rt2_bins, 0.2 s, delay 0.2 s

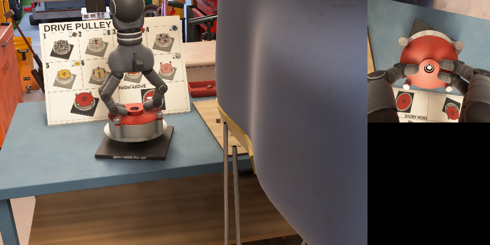R 599 227 93, -1 0 -100, 0 100 0, 42, tips 0 -33 159, 15 32 161, -15 31 160. Camera -428 410 534, 87 -26 -42, -30 -95 -2

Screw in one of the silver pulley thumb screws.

0 128 128 141 128 128 128 185 128 128 128 128 128 128 128 128 128
